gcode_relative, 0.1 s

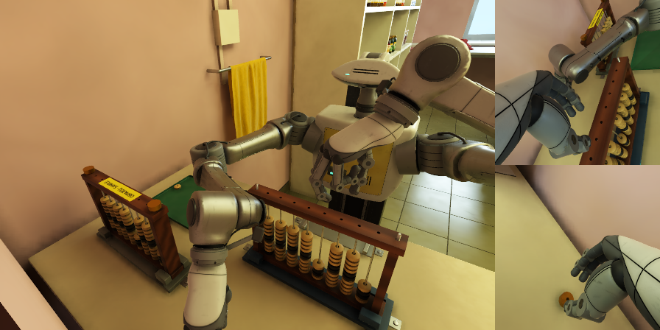R 789 -39 75, -1 1 -100, 89 46 0, 39, tips 14 23 134, 25 79 136, 7 79 135, -11 43 71. L 540 71 294, 0 0 -100, -71 70 0, 40, tips 14 -23 134, 26 -79 135, 6 -79 135, -10 -44 71. Base. Camera 947 169 577, -69 -52 -49, -58 82 -6

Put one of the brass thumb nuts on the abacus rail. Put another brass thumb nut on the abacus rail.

T1 G91 G1 X1.3 Y-1.1 Z-9.3 A0.2 B-0.2 C0.5 S39.8
T2 G91 G1 X-16.6 Y-15.5 Z-6.5 A0.0 B0.0 C-2.0 S40.2
